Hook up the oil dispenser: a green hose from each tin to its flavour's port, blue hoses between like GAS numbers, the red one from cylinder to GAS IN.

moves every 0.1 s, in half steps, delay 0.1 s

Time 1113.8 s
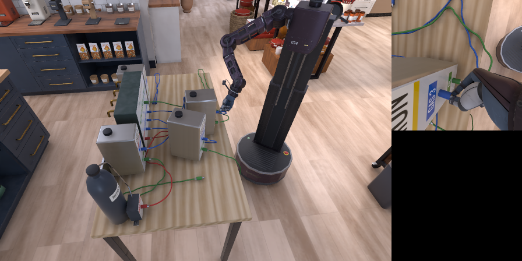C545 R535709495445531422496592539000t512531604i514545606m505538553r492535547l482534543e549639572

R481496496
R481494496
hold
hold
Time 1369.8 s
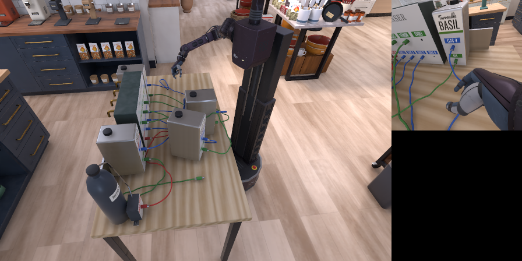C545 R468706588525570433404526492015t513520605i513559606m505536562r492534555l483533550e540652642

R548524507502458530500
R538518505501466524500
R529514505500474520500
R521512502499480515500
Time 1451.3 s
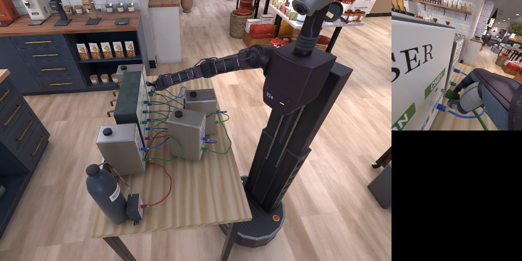C545 R429699529452588505493491599006t513526604i513550605m506538552r492536547l482535543e517644506

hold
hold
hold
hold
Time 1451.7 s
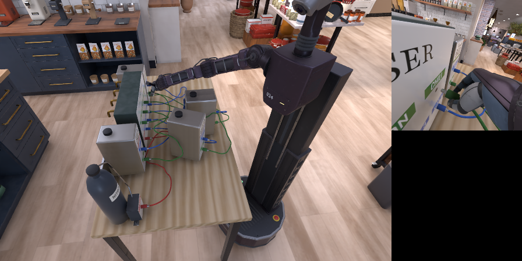C545 R429699529452588505493491599006t513526604i513550605m506538552r492536547l482535543e517644506

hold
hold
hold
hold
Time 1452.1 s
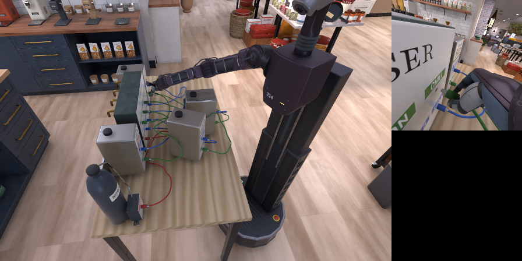C545 R429699529452588505493491599006t513526604i513550605m506538552r492536547l482535543e517644506

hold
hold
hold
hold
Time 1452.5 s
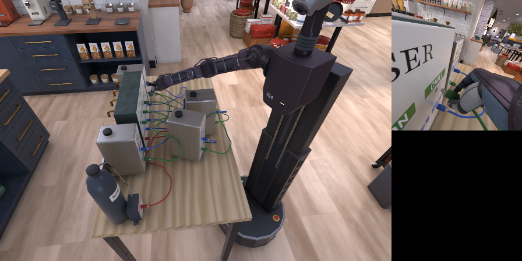C545 R429699529452588505493491599006t513526604i513550605m506538552r492536547l482535543e517644506

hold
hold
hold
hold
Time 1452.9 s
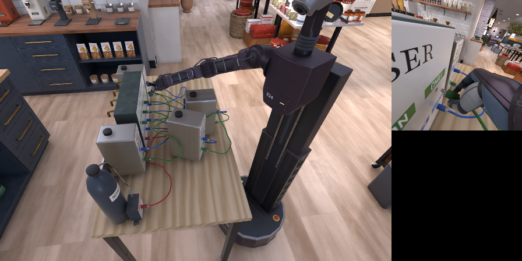C545 R429699529452588505493491599006t513526604i513550605m506538552r492536547l482535543e517644506

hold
Rt502514495
hold
hold
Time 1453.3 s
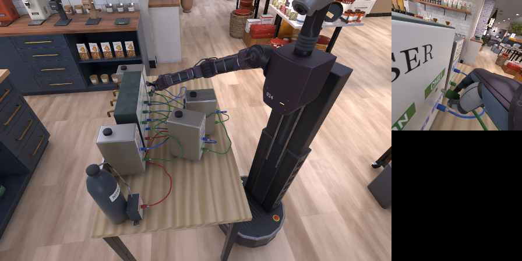C545 R429699529452588505493491599006t514526604i513550605m506538552r492536547l482535543e517644506

R500498498501496496500
R495498497501492494500
R493498497500490492500
R493498497500490492500
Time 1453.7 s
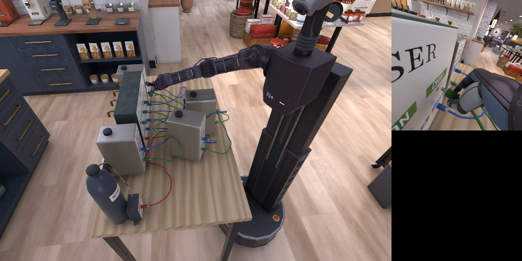C545 R428699528455589503489491599006t515526604i513550605m506538552r492536547l482535543e517644505

Rt499513496
R500498498
hold
hold
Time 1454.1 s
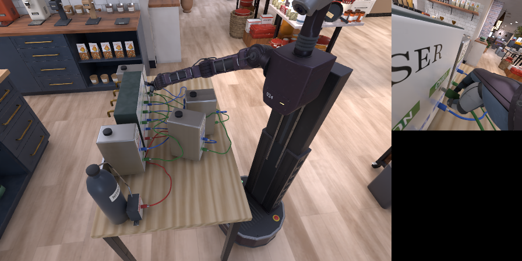C545 R427699528458591502485491599006t514526604i513550605m506538552r492536547l482535543e515643504

hold
hold
hold
hold
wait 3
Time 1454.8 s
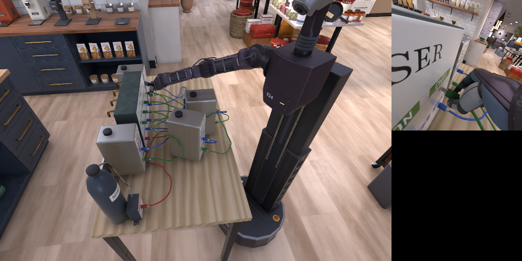C545 R427699528458591502485491599006t514526604i513550605m506538552r492536547l482535543e515643504

hold
hold
Rt498514496
hold
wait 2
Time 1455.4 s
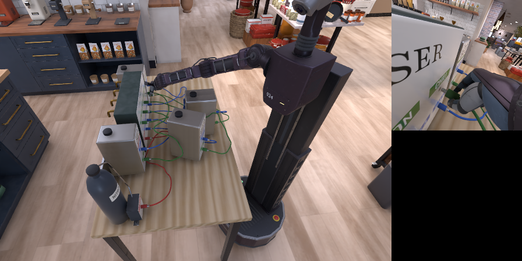C545 R427699528458591502485491599006t513526604i513550605m506538552r492536547l482535543e515643504

hold
hold
hold
hold
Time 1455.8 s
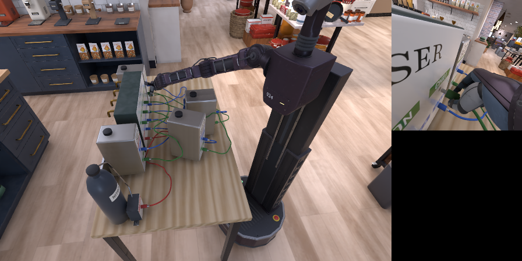C545 R427699528458591502485491599006t512526604i513550605m506538552r492536547l482535543e515643504

R502500498502494498500
R502500498501490496500
hold
Rt501514495
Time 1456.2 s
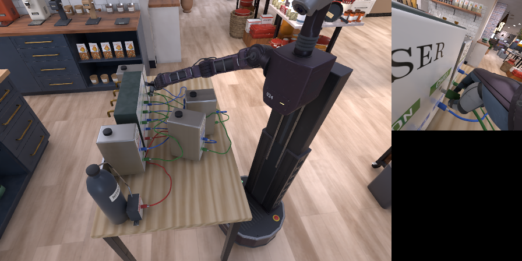C545 R427699528459591501481491598006t512526604i513550605m506538552r492536547l482535543e515643504

hold
hold
hold
hold
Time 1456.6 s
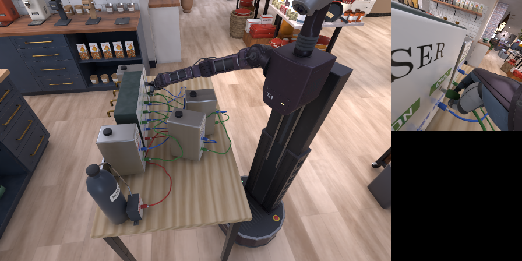C545 R427699528459591501481491598005t512526604i513550605m506538552r492536547l482535543e516643504

hold
hold
hold
hold
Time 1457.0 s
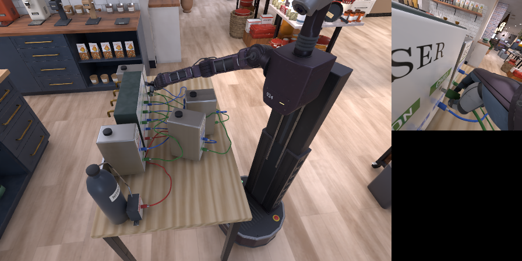C545 R427699528459591501481491598005t513526604i513551605m506538552r492536547l482535543e516643504

hold
hold
hold
Rt501513496
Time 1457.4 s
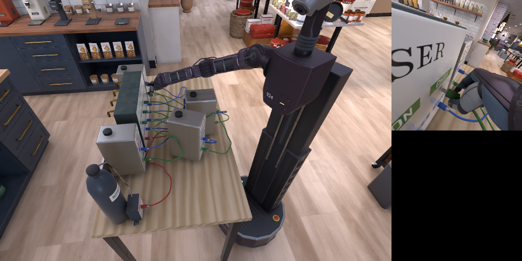C545 R427699528459591500481491598005t513527604i513551605m506538552r492536547l482535543e516643504

hold
hold
hold
hold
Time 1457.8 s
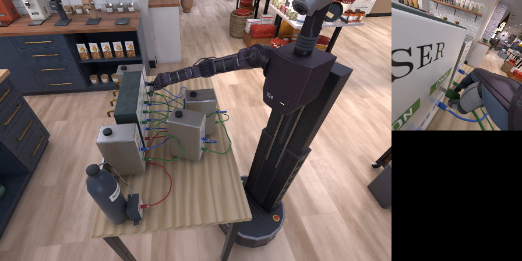C545 R427699528459591500481491598005t513526604i513550605m506538552r492536547l482535543e516643504

hold
hold
hold
hold
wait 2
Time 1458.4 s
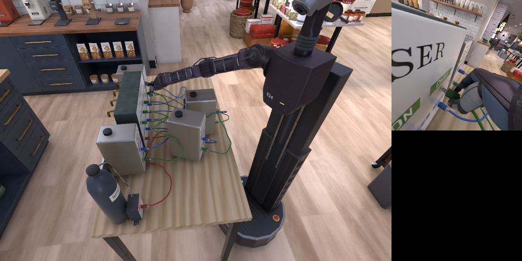C545 R427699528459591500481491598005t513526604i513550605m506538552r492536547l482535543e516643504

R500500500
R496500501
R494500499
R493498497
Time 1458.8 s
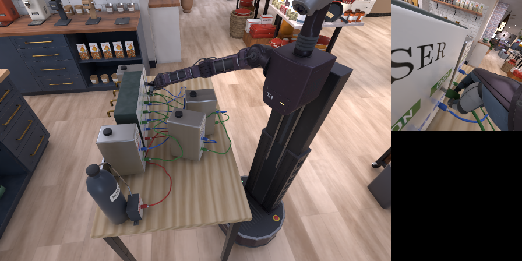C545 R426699529459591500481491598005t513526604i513550605m506538552r492536547l482535543e515643504

R495498495500498500500
Rt502516494i503484494
R497498496t503519493i503481492
R497498496500500500500t503522491i504478490
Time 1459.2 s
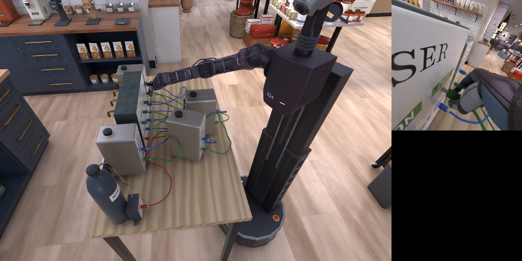C545 R426699529460592500481491598005t512527604i513550605m506538552r492536547l482535543e514643502

Rt504524490i505476489
Rt505526488i506473487
Rt505527487i506472485
Rt504524490i505476489
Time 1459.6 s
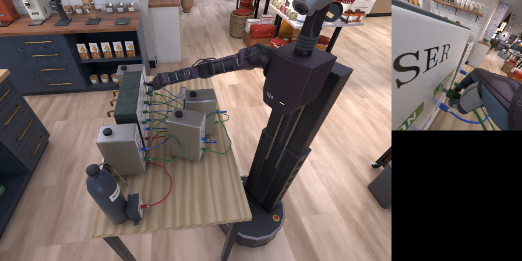C545 R425699528460592500481491598004t512527603i513550605m506538552r492536547l482535543e513643502

Rt504526488i505474487
Rt504527487i506473485
R499498496t504524489i505475488
R495498497t503520492i504479491
R493498495t504523490i505476489
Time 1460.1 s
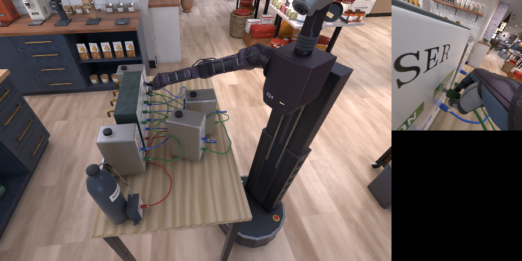C545 R425699528460592500481491598004t513528603i513550605m506538552r492536547l482535543e513643501

R493498495t504526488i505474486
Rt506527487i506472485
hold
hold
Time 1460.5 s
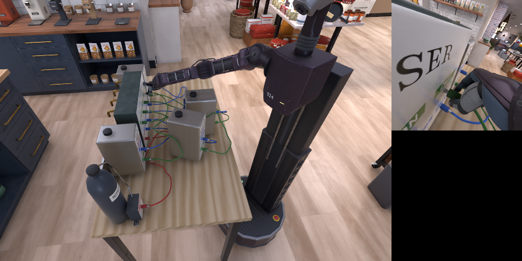C545 R424700528460592500481491598004t511528603i513550605m506538552r492536547l482535543e512643500

R497496494
hold
R497496493
hold
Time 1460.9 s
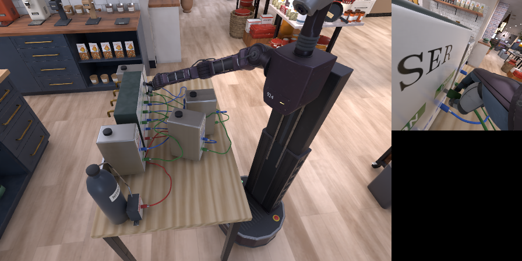C545 R424699528460592500481491598004t512528603i513550605m506538552r492536547l482535543e512643500

hold
hold
R495496493
R494496491
R492496491
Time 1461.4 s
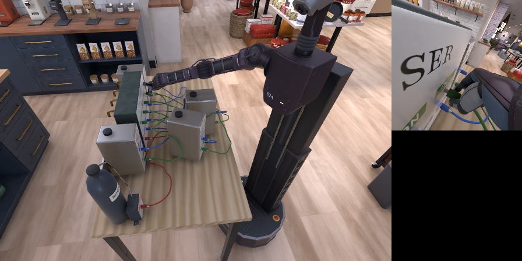C545 R424699528460592500481491598004t513528603i513550605m506538552r492536547l482535543e512643500

R495498493
R493496493
R492496491
hold
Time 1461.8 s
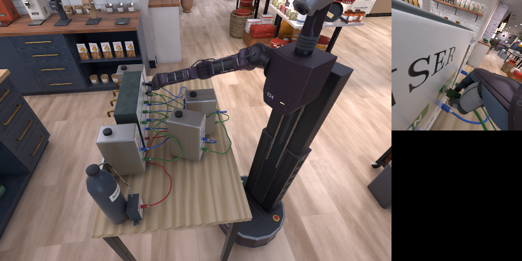C545 R424699528460592501481491598004t512528603i513550605m506538552r492536547l482535543e511643499

hold
R499498494t504520492i504478490
R506498497t501507498i501492498
Rt500499500i500501500
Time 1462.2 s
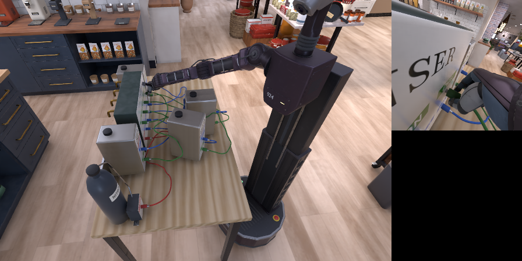C545 R424699528460592500481491598004t513528603i513550605m506538552r492536547l482535543e511643499

Rt499497500i499503500
Rt499496500i500505500
Rt500493500i500508499m500499504r500499504l500499503
R504498499m500499503r500499503
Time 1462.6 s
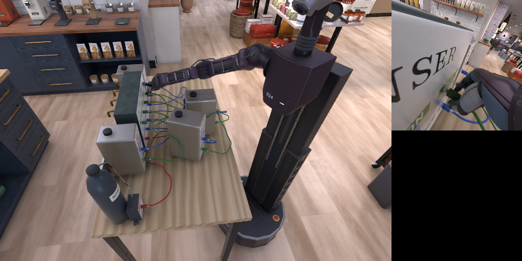C545 R424699527460592500480491598010t512524604i513554606m506538552r492536547l482535543e512643500

Rt500496501i500504500m500499507r500498506l501498505
Rt500499501m500499506r500499502l500500503
Rm500500506r500498503
Ri500499500r500499503l500500501
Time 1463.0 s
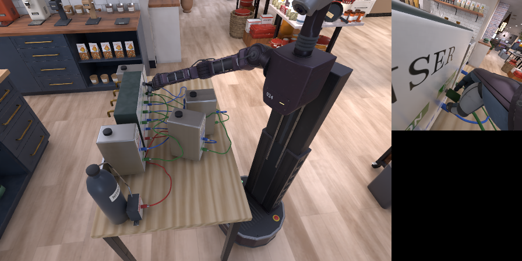C545 R424699528460592500480491598017t512519604i513560605m506536560r492534552l482534547e512643500

R508498498501502504500l500500501
R518498501498506511500r500500503l501499502
R527500501497510515500
R529500503497512517500
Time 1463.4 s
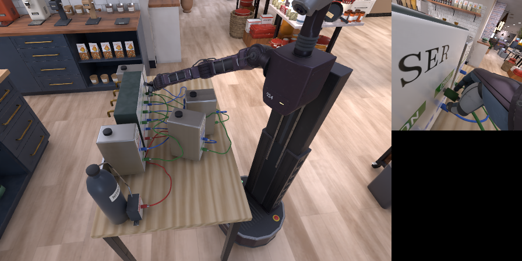C545 R426699528456590501484491598016t513519605i513559605m506537562r492533555l482533549e514643502

R523500502498508513500
R512500500499504506500
hold
hold
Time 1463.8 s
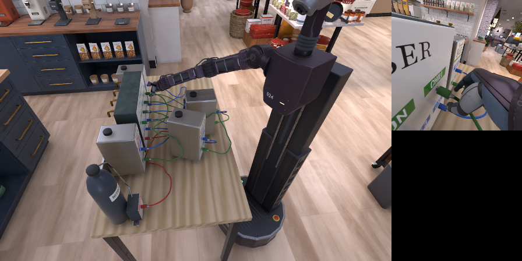C545 R429699528449586502489491599016t513519605i513559605m506537562r492533556l482533550e519644507

hold
R503496495
Rt500506500i500495500
R501496496
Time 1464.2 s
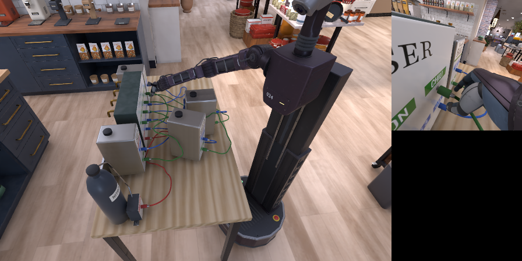C545 R429699528450586502489491599016t513519605i513559605m506537562r492533556l482533550e519645507

Ri500495500
R502498498t500505500i500495500
Rt500505500i500495500
Rt500505500i500494500
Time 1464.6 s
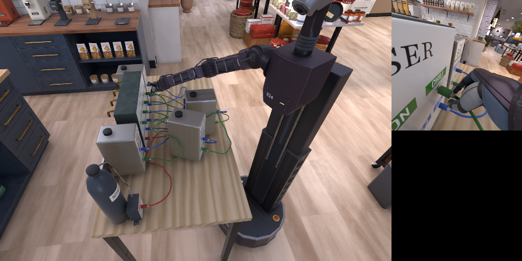C545 R429699528450586502489491599006t513526605i513553606m506537562r492533556l482533550e519644507

Rt500505500i501494500
Rt500505500i501494500
Rt500500499i501494500
Rt500503499
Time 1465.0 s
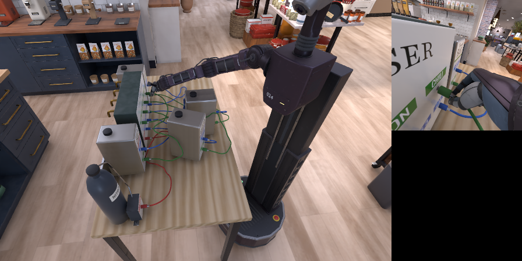C545 R429699528450586502489491599000t512530605i514547606m506537562r492533556l482533550e519644507

Rt501515495i502486494m500500499r500501498l500500499
R502498498t503527489i505476487m500500497r500500497l500500498
Rt504533483i506470481
R499498496i506472483m500500497r500500498l501500498
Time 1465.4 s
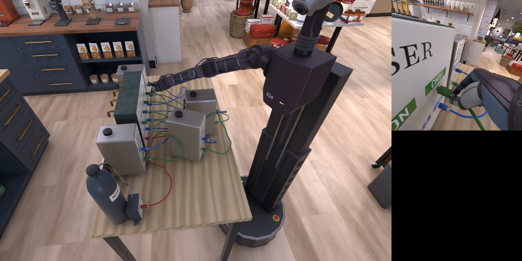C545 R429699528450586502489491599000t512532604i514544605m506537560r492534554l482533548e519644507

R497498496m500500497r500500498l501500498
Rr500500498
Rm500500497r500500498l500500498
Rr500500498l500500498
Rm500500498r500500498
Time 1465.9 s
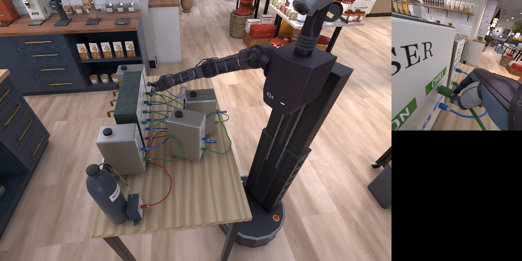C545 R429699528450586502489491599000t512533604i514544605m506537556r492533551l483533546e519645507

Rm500500498r500500498l500501498
R496498499m500500498
R492500500r500501498
R489500498m500501499l500501499
R487500496m500501499
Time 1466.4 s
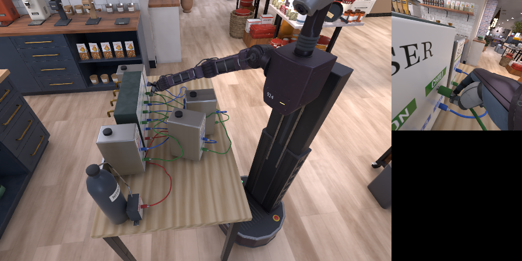C545 R429699528450586502489491599000t512533604i514544605m506537554r492533549l482534544e518645506

R482498493r499501499
R482498489t505528485
R477498488r499501500
R475498486r500501500
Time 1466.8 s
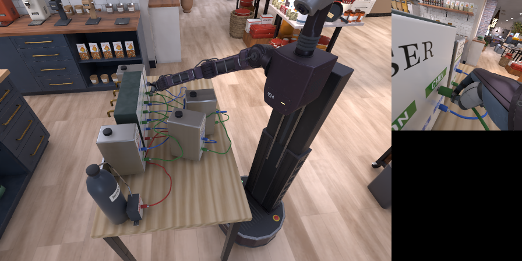C545 R428700529450587503490491599000t511535603i514544605m506538553r492535547l482535543e517645504

R473498485
R472498483
R472498483
hold
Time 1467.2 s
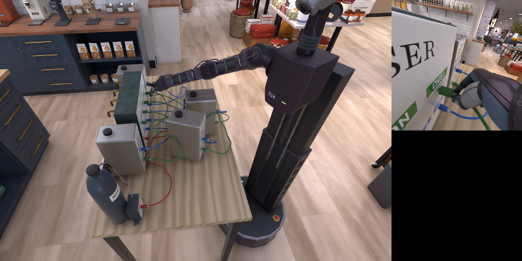C545 R428700529451587503491491599000t510537603i514544605m506538553r492535547l482535543e515645502

R474494483
hold
hold
R478496480
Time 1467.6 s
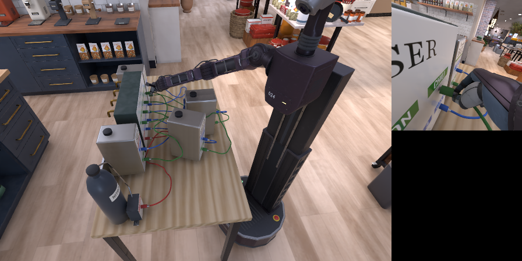C545 R427700528451587504491491599000t509538602i514545605m506538553r492535547l482535543e515646501

R481496477
hold
R483496485t506523487r500501499
R481492487
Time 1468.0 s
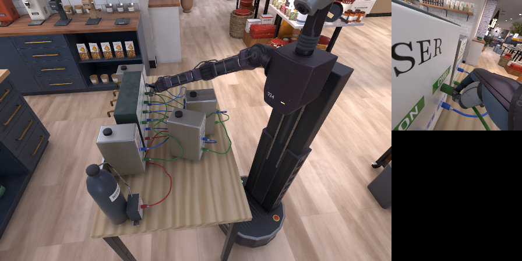C545 R426701527451587503491491599000t510539602i514545605m506538553r492535547l482535543e515646501

R479492486
R479492484
R478494482
R478494482
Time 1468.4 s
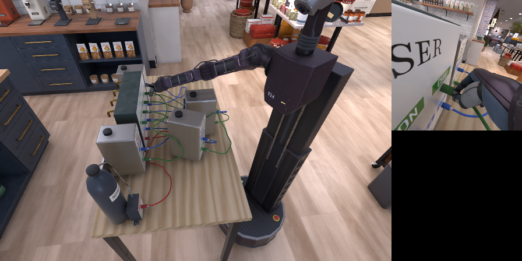C545 R426700527451587503491491599000t510539602i514545605m506538553r492536547l482535543e515646501

hold
hold
R488494488
R495494493
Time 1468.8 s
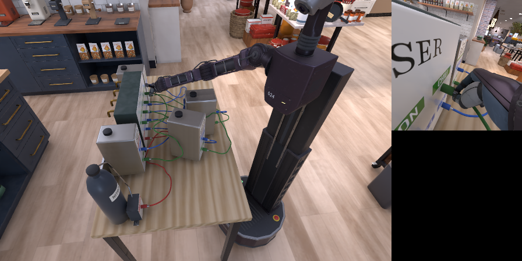C545 R426701527451587503491491599000t510540602i514545605m506538553r492536547l482535543e515646500

R504496497e513490526
R508496500
R504496499
R498496498
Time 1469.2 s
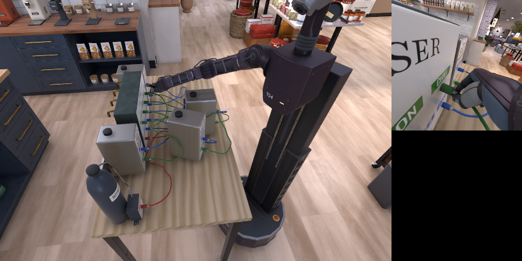C545 R427701527450586502489491599000t510539602i514545605m506538553r492536547l482535543e517645504

R493496497
R491496496t506522488
Rt505513493i504480489m500500502r500499501l500500501
R495496497t504495500i501499497m500499506r500498505l501499505
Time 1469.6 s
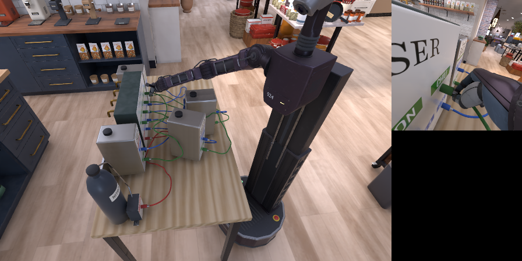C545 R427701527450587502490491599000t510539602i514545605m506538553r492536547l482535543e516645503

R497496496t503483502i499513500r500499506l500499504
R501494496t503481503i499516501m499499507r500499507l501498506
R504494497i498517501
R506498499t500493501i499510501m500499503r500499503l500499502
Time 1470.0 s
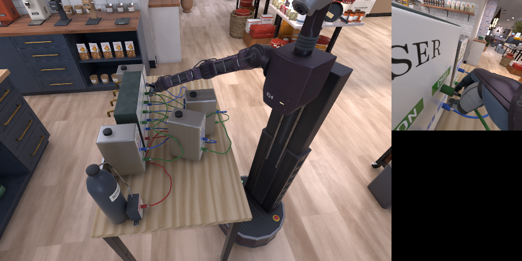C545 R426700527450586502489491599010t513524604i513556605m505537560r492534553l482533548e516645504

R508494498i500502500m500500502l500500501
R508490498i500498500m500500501
R510482500
R514476499
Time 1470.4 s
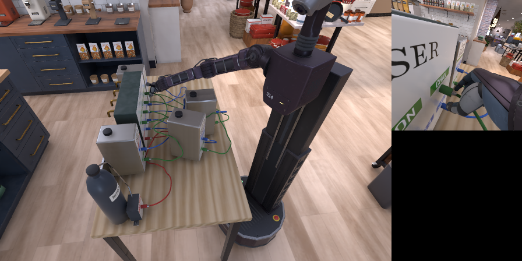C545 R427699527450586502489491599016t513520605i513560605m505536562r492534555l482533550e517644505

R518466501498498502500
R520458500497496507500i500499500
R523446504498494509500
R526438507496492511500
